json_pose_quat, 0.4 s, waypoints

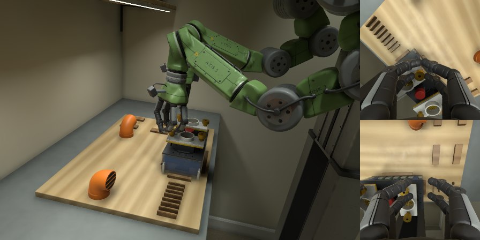R 417 -103 177, 8 0 -100, 0 -100 0, 32, tips 18 -24 147, 18 24 147, -18 25 147, -18 -24 146. L 412 76 157, 6 6 -100, 77 -64 0, 0, tips 19 9 143, 18 -4 141, -18 -18 146, -18 17 145. Base. Camera 277 735 473, 14 -91 -39, -98 -19 10
{"right": {"position": [0.417, -0.103, 0.177], "rotation": [0.002, -0.999, -0.002, -0.042], "gripper": 0.032, "thumb": [0.018, -0.024, 0.147], "index": [0.018, 0.024, 0.147], "middle": [-0.018, 0.025, 0.147], "ring": [-0.018, -0.024, 0.146]}, "left": {"position": [0.412, 0.076, 0.157], "rotation": [0.016, -0.905, -0.424, -0.039], "gripper": 0.000, "thumb": [0.019, 0.009, 0.143], "index": [0.018, -0.004, 0.141], "middle": [-0.018, -0.018, 0.146], "ring": [-0.018, 0.017, 0.145]}, "base": [0.000, 0.000, 0.000]}

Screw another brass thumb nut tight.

{"right": {"position": [0.418, -0.083, 0.184], "rotation": [0.005, -0.997, -0.070, -0.041], "gripper": 0.033, "index": [0.018, 0.025, 0.147], "middle": [-0.018, 0.024, 0.147]}, "left": {"position": [0.413, 0.077, 0.167], "rotation": [0.015, -0.901, -0.432, -0.042], "gripper": 0.032, "thumb": [0.019, 0.024, 0.146], "index": [0.018, -0.024, 0.147], "middle": [-0.018, -0.025, 0.146], "ring": [-0.018, 0.025, 0.147]}}
